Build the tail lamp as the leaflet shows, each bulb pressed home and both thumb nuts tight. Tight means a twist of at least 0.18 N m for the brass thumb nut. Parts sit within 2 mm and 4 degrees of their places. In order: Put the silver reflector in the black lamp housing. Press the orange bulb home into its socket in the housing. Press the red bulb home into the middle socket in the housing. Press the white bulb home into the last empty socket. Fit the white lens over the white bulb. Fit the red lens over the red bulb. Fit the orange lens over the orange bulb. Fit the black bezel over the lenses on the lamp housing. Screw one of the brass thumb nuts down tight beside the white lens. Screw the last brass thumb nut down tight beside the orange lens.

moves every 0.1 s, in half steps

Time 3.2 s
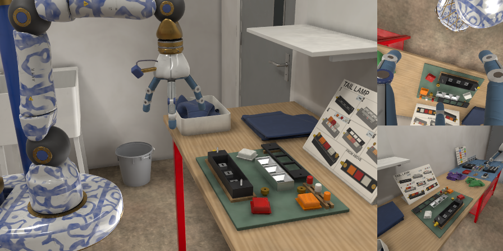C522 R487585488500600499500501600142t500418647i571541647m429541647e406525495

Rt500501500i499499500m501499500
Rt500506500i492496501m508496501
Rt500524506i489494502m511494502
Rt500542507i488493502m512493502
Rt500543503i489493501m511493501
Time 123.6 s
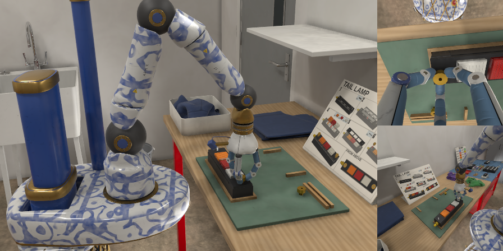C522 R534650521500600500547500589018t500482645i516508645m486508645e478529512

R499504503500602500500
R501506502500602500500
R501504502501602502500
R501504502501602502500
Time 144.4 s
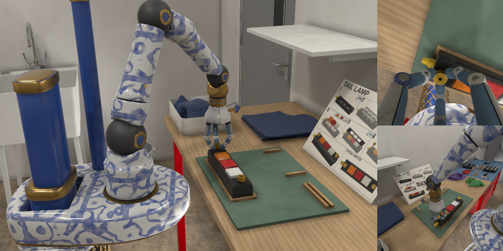C522 R520649580500600500500500400018t500484646i515510645m485509646e475533539

R498502505500600500500
R498502505500562500500
R497502503500522500500
R499502503500504500500
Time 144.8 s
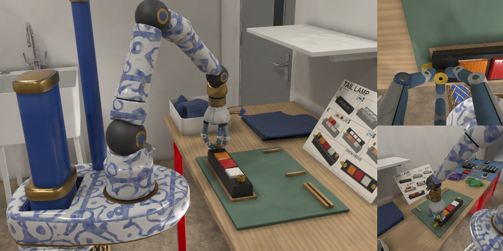C522 R520649581500600501463501407018t500484646i516509646m486509646e473533541

hold
R500500500t500517491i480486487m520485486
R500500500500496500500t500506498i493495497m507495497
R501500502500492500500t500499500i500501500m499500500
R501500502498482501500t500499500i501501500m499500500
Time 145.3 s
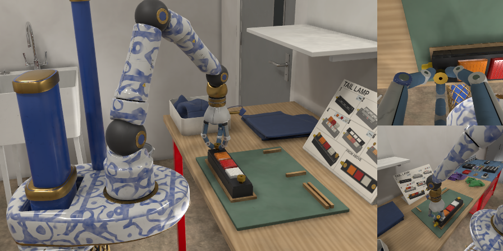C522 R520649581500600501464501407021t500483646i517510646m485510647e473533540

R500500500500466500500t500498499i501500499m499500499
R502500499500432500500t500498499i502500499m499500499
R502500499500400500500t500494500i505501500m494503500
R500500500501384497500t500494500i506503500m493503500
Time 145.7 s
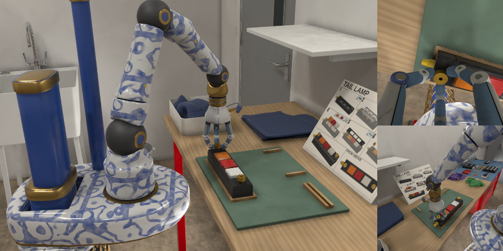C522 R520649581500600500511500401027t500479646i520511646m482511646e475533539

R500500500501382497500t500495501i503502501
R499500498502382499500
R500500500500380500500
R500498500500380500500t500499500
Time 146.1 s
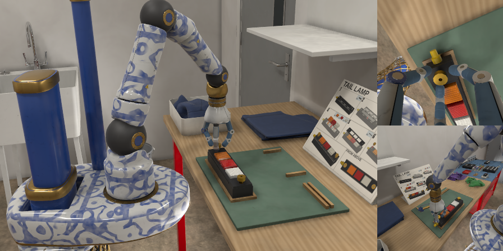C522 R520649581500600501584500446037t500474647i523513647m477513646e477533536

R500498500502382499500
R500500500502382499500
R499500498502382499500
R499500498499382498500
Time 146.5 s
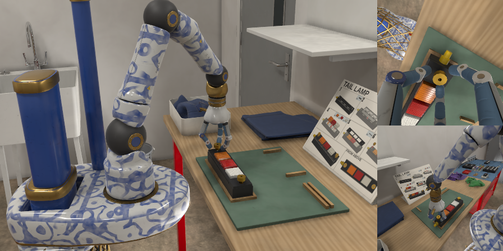C522 R520649581500600501595500531037t500473646i523513647m477513646e480533533

R502500499499382498500
R500500500500380500500
R500500500500382500500
R500500500500382500500
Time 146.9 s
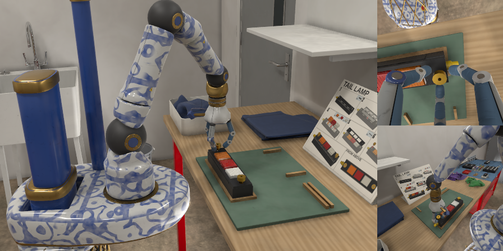C522 R520649581500600501536499593037t500473646i523513647m477513646e483533531

R500500500500382500500
R500500500502382499500
R500500500502382499500
R500500500500380500500
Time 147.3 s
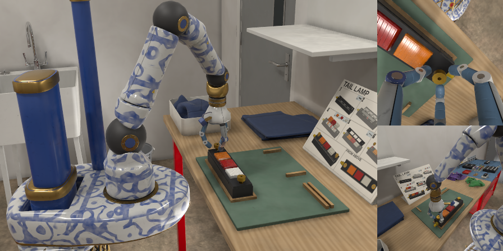C522 R520649581499600501450498587037t500473646i523513647m477513646e487534527

R500500500500382500500
R500500500500382500500
R499500498500382500500
R500500500502382499500
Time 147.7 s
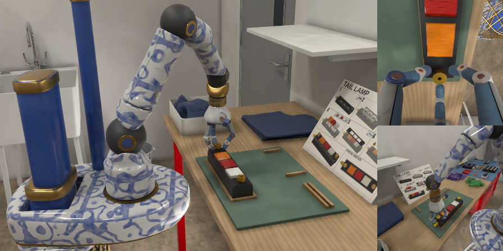C522 R520649581499600500401499516037t500473646i523513647m477513646e492536524

R500500500502380499500
R500498500499382498500
R500500500500390500500
R500500500500430500500
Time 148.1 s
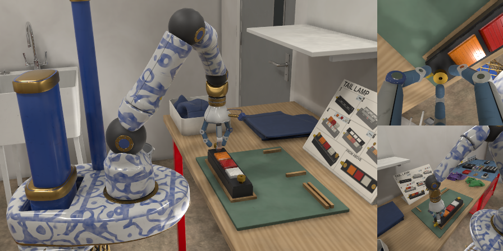C522 R520649581499600500424499435037t500473646i523513647m477513646e498538519

hold
hold
hold
Rt500502500i497499500m502499500
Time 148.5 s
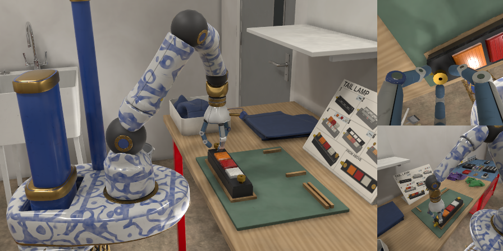C522 R520649581500600500431500428037t500474646i523513647m477513646e498539519

R499498498t500508500i493496500m507496500
R499498498500504500500t500511500i489494500m510495500
R500498500500506500500t500506500i496498500m505497500
R500498500500510500500t500505498i492496496m507496497
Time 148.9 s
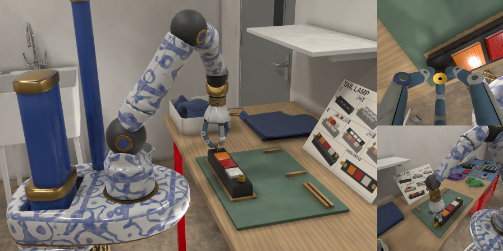C522 R520649581500600500429500430023t500481647i517510647m484510647e498539519

R500500500500522500500t500513492i482490488m515491490
R500500500500536500500t500515492i480488487m518490489
R500500500502566499500m516490490
R498500501502594499500i481491489
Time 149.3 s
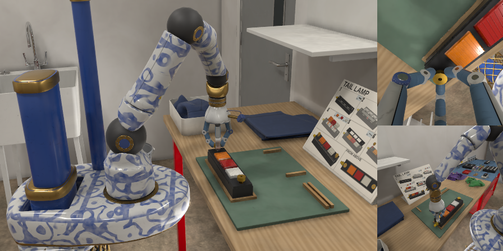C522 R520649581500600501408500462019t500482645i516507646m485509645e496537520

R498500501500606500500t500514493i479491488m517489489
R498500501500610500500t500517491i477489485m519488487
R498500501500610500500t500519489i474488483m522486485
R498500501500608500500t500520489i473487482m523486484
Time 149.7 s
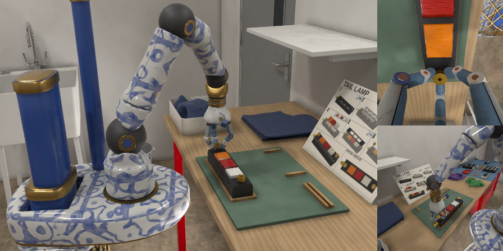C522 R520650581500600501409500541018t500483645i516507645m485509645e490535524

R498500501500610500500
R498502501500610500500
R498502501500610500500
R501502502500610500500
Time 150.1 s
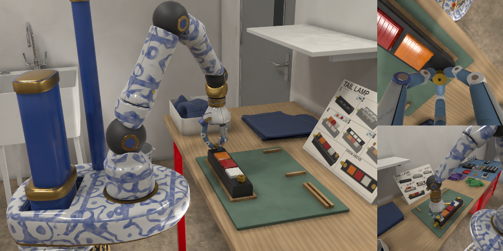C522 R520650581501600501468500595018t500483645i515507645m485509645e486534528

R501502502500610500500
R498502501500608500500
R498502501500610500500i474489483m523485484
R500502500501610502500
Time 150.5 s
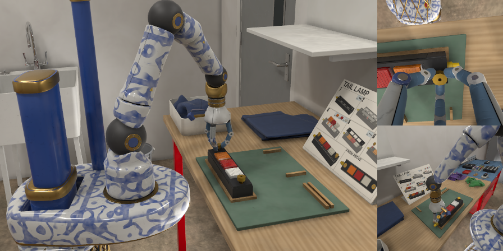C522 R520650581501600500548499588018t500483645i515508645m485508645e483533531

R498502501501610502500
R498502501500608500500
R498502501498608501500
R498502501500610500500
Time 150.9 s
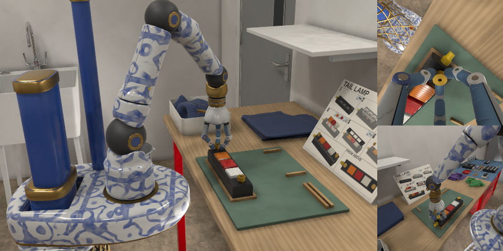C522 R520650581500600500597500526018t500483645i514508645m484508645e480533534

R498502501500610500500
R498502501500610500500
R498502501500610500500
R498502501500610500500
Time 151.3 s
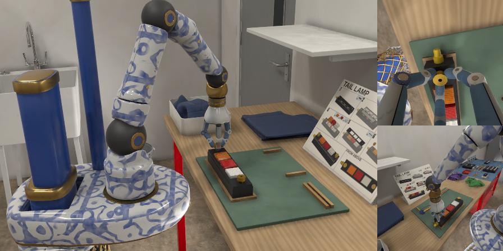C522 R520650581500600500584499446018t500484645i514509645m484509645e478533537

R498502501501608502500
R498502501501608502500
R496502502498608501500
R496502502498610501500
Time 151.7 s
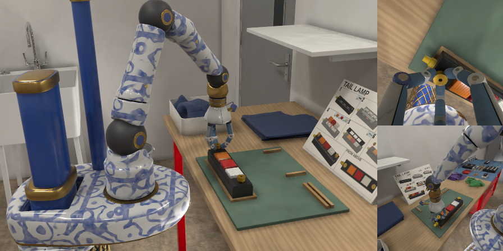C522 R521650581500600500519500402018t500484645i515509645m485509645e475533539

R496502502500610500500
R496502502500602500500
R496502502500564500500
R496502502500524500500
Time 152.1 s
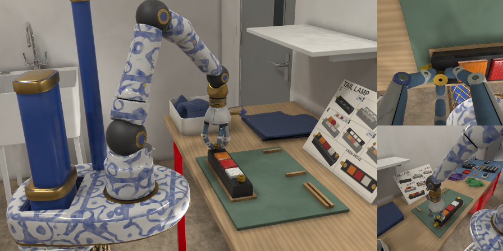C522 R521650581500600500461500408018t500484645i515509645m485509645e473533541

hold
hold
R498498501t500514493i480489488m518488488
R496498500499492503500t500505498i493496497m507496497
R494498500500480500500t500499500i500501500m499500500
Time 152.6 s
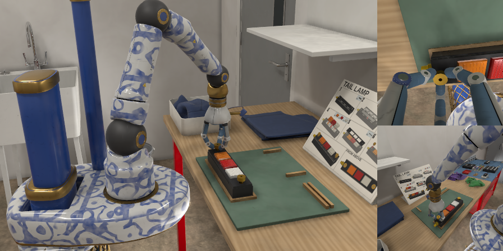C522 R521650580500600500461500408019t500483645i516509646m485509645e473533541

R496496500500464500500i501501500m499501500
R496498500500430500500t500499499m498501500
R497500499500398500500t500499499i500500499m498501500
R500500500500382500500t500496500i503501499m496502500
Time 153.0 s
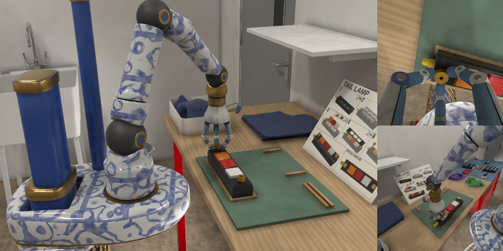C522 R520649581500600500509500400024t500481645i518511646m483511645e474533539

R500500500502380499500t500494501i504502500m495502501
R500500500502380499500t500495501i505502500
R499498498500380500500t500496501i503501501m497501501
R500498500500380500500
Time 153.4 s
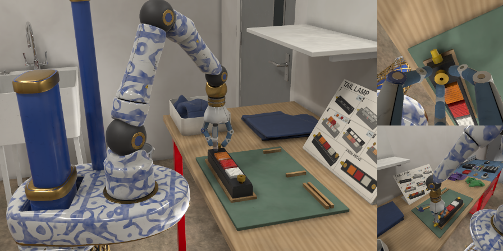C522 R520649581500600500583500445035t500475646i523513646m479512646e477533536

R500500500502380499500
R499500498502382499500
R500500500500382500500
R502500499500380500500
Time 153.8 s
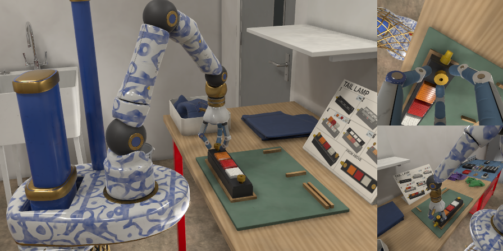C522 R520649581500600501595500530037t500474646i523513647m478513646e480533534

R502500499502380499500
R499500498502382499500
R500500500500380500500
R500500500500380500500
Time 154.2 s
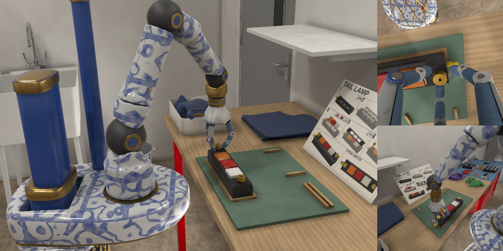C522 R520649581500600501536499593037t500474646i523513647m478513646e483533531

R500500500500380500500
R500500500501380497500
R500500500502380499500
R499500498500382500500
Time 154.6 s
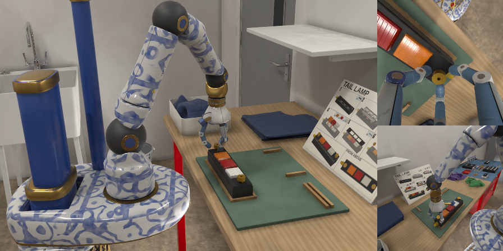C522 R520649581499600502449498586037t500474646i523513647m478513646e486534527

R500500500500382500500
R500500500500380500500
R500500500500380500500
R500498500502380499500
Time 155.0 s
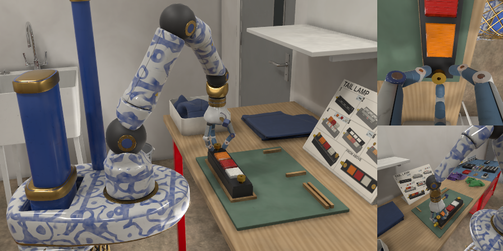C522 R520649581499600500401499515037t500474646i523513647m478513646e492536524

R500500500502382499500
R499500498500380500500
R500500500500388500500
R500500500502430499500
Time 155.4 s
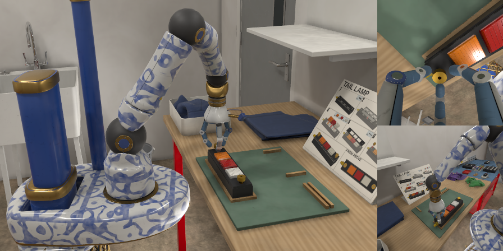C522 R520649581499600500425499434037t500474646i523513647m478513646e498538519

R500500500
hold
hold
Rt500505500i495497500m504498500
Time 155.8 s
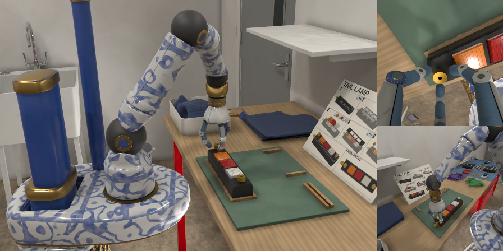C522 R520649581499600501433500426036t500474646i523513647m478513646e498539518

R502498499500502500500t500510500i490495500m509495500
R503498501500506500500t500511500i490494500m509495500
R503500501500508500500t500505498i492496497m508496497
R500500500500516500500t500512493i484491489m516491490
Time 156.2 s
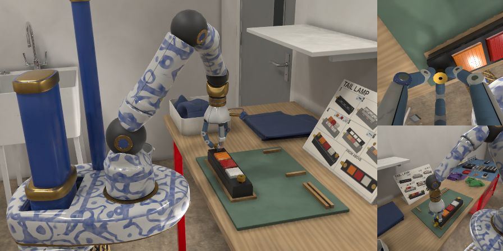C522 R520649581499600501429500429021t500482646i516509647m485509646e498539518

R500500500500528500500t500519488i474485481m525485482
R500500500500550500500t500521488i473485480m525485481
R500498500500582500500t500519489i473485481m525485482
R499500498499604498500m524486483
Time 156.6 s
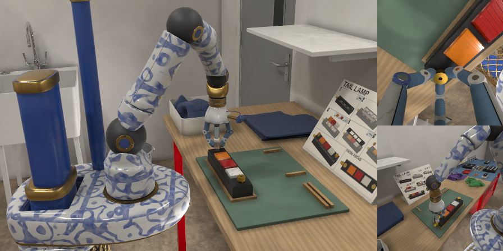C522 R520650581499600501405500470018t500483645i516509646m486508645e495537521

R499500498499610498500
R499500498500610500500i474485482
R499500498501610502500
R497502499500610500500
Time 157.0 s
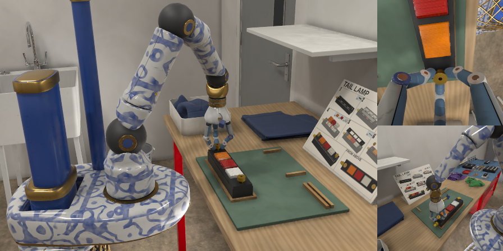C522 R520650581500600501413499549018t500483645i516509645m485508645e490535525

R498502501500610500500
R498502501500610500500
R498502501500610500500
R498500501500610500500
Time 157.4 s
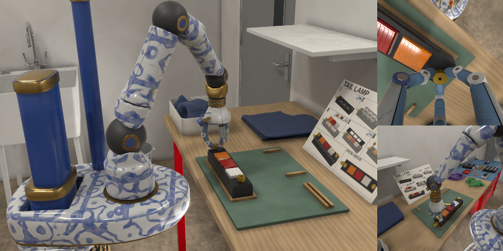C522 R521650581501600501477500597018t500483645i516508645m486507645e486534529

R496500502500610500500
R496502502500612500500
R496502502501610502500
R496502502501610502500t500520489m525488483
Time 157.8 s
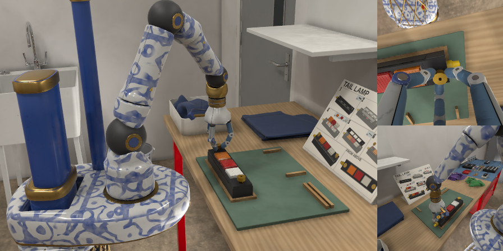C522 R521650580501600500556499583018t500483645i515509645m485507645e483533532

R497502503500610500500
R497500503500610500500
R497502503500610500500
R497502503500610500500
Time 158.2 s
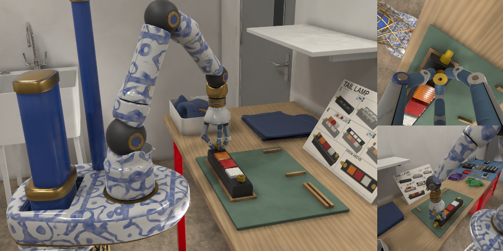C522 R520650580501600499599500515018t500483645i515509645m485508645e480533535

R498502505500610500500
R498502505500610500500
R498502505500610500500
R498502505500610500500
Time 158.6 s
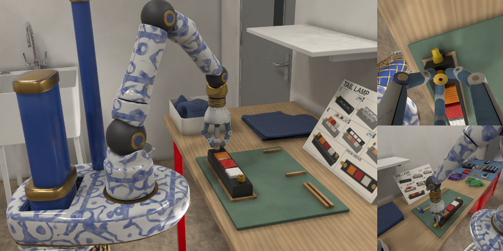C522 R520650580500600499578499437018t500484644i515509645m485508645e477533537

R500502504500610500500
R500502504500610500500
R499502503501610502500t500518490i475483482m526487483
R499502503501610502500
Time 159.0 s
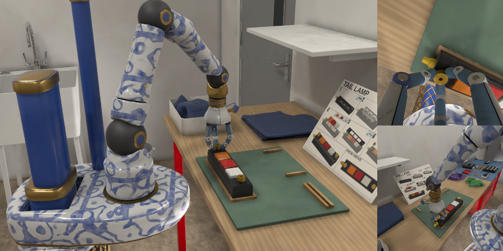C522 R520650581499600500507500400018t500484644i516509645m486509645e475533540

R499502503498610501500
R499502503498586501500
R499502503500542500500
hold
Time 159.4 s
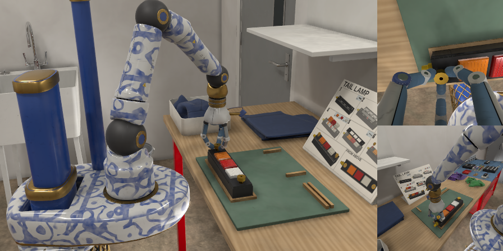C522 R520650581499600500458500409018t500484644i518508646m488510645e473533542

Ri472486482m522485484
hold
R500500500t500509495i485492492m512492493
R502500499500496500500t500499500i500499500m501500500
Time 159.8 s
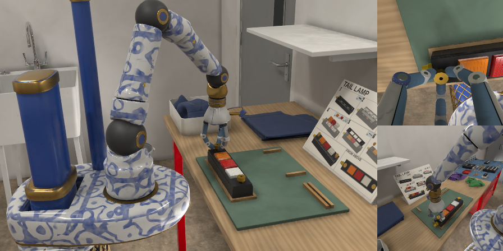C522 R520650581499600500458500409019t500483645i518508646m487510645e473533542

R502500499500488500500i501500500m500501500
R504498498500476500500t500499500i501500500m499501500
R503498497500450500500t500499500i501500500
R501498497502412499500t500498500i502501500m500501499
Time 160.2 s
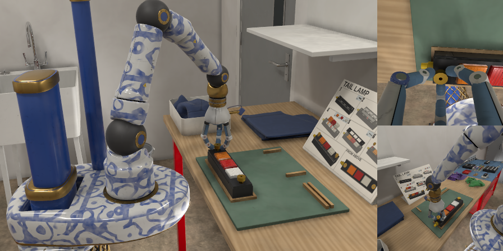C522 R520650580499600500486500401024t500481645i519509646m484511646e474533541

R502500499502388499500t500494501i504503500m496503500
R500500500502382499500t500493501m493503500
R500500500502382499500t500495501i502503500m494502501
R499500498502380499500
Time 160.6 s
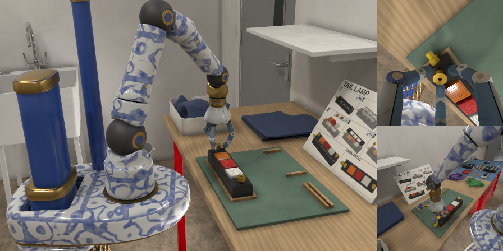C522 R520650580500600501567501426036t500474646i523512646m478514646e476533538

R500500500502380499500
R500500500502380499500
R500500500500380500500
R500500500500380500500
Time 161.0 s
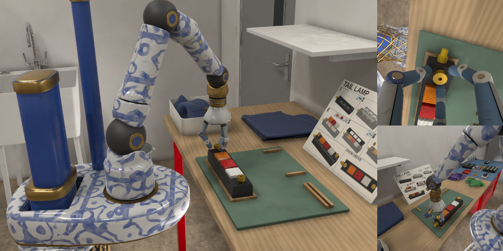C522 R520650581500600500600500507036t500474646i523513646m478514646e479533535

R500500500502382499500
R499498498502382499500
R499498498502382499500
R500500500500382500500
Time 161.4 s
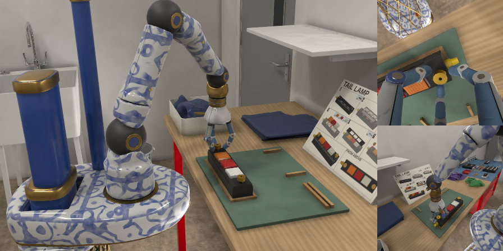C522 R520650580499600501558499582036t500474646i523513646m478514646e482533532

R500500500500380500500
R500500500502380499500
R500500500502380499500
R500500500500382500500
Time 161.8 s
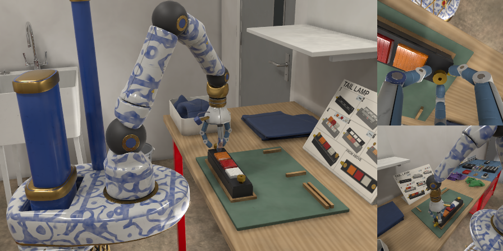C522 R520650581499600501472499596036t500474646i523513646m478514646e486534529

R500500500500382500500
R500500500502382499500
R500500500502380499500
R500500500499380498500
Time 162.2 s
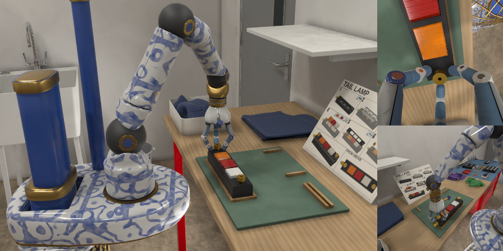C522 R520650581499600500408499539036t500474646i523513646m478514646e490535525

R502500499499380498500
R499500498502382499500
R499500498502382499500
R500500500500380500500
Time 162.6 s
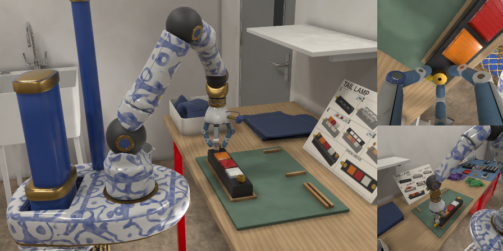C522 R520650581500600500412500452036t500474646i523513646m478514646e495537521

R500500500500408500500
R500500500500456500500
R499500498500488500500
hold
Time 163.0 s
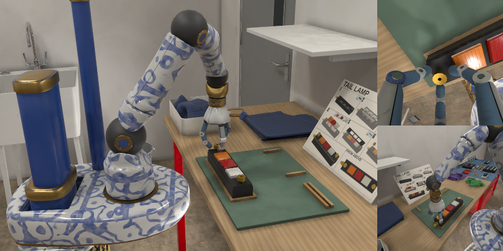C522 R520650581500600500431500427036t500474646i523513646m478514646e498539518

R500500500
R500498500500502500500t500505500i496498500m504497500
R499498503500504500500t500510500i491495500m509494500
R499498503500506500500t500511500i490495500m510494500
R500498500500508500500t500503499i496498498m504497498
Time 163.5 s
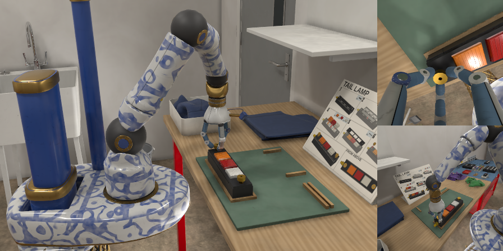C522 R520650581500600500429500429022t500482647i517510647m484510647e498539519

R500498500500516500500t500509495i487492493m512493493
R500502500500526500500t500517490i478487485m521487485
R500502500500550500500t500515493i480489489m518489489
R500502500500582500500i481490489
